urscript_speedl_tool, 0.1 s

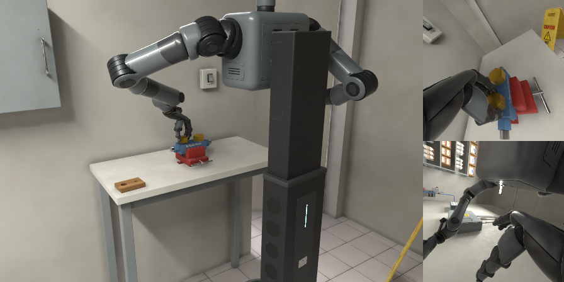R 147 191 1524, -94 12 32, -32 -67 -67, 96, tips 17 -13 122, 29 106 123, 6 107 125, -18 107 121. L -136 450 1537, 0 100 0, -58 0 -82, 32, tips 16 -23 123, 26 -72 125, 6 -70 124, -13 -42 57. Base. Camera 1420, 0 29 96, 100 1 0

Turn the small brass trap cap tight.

speedl(in_tool([0.000, 0.000, 0.000, 0.00, 0.00, 0.00]), a=5) # right
rq_move(0) # right
set_thumb([0.000, 0.000, 0.000]) # right
set_index([0.000, 0.000, 0.000]) # right
set_middle([0.000, 0.000, 0.000]) # right
set_ring([0.000, 0.000, 0.000]) # right
speedl(in_tool([0.000, -0.004, 0.000, -0.03, 0.02, 1.58]), a=5) # left
rq_move(211) # left
set_thumb([0.001, -0.009, -0.005]) # left
set_index([0.000, 0.000, 0.000]) # left
set_middle([0.000, 0.000, 0.000]) # left
set_ring([0.000, 0.000, 0.000]) # left
set_base([0.000, 0.000, 0.00])
